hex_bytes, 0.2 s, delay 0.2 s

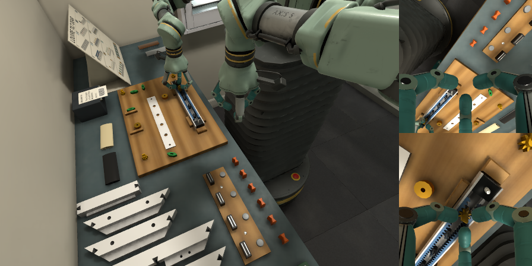R -133 557 725, -5 100 0, 89 4 46, 23, tips 0 -19 132, 16 9 133, -18 9 133. L 63 399 399, 0 100 0, 1 0 -100, 24, tips 0 20 132, 17 -10 133, -17 -10 132. Base. Camera 1368, -6 77 64, 100 8 0

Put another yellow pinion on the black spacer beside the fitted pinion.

9DB8417C87CF7E284AD56800800800800800800800800800803803801800800800D4E800800800800800800800800800800800800
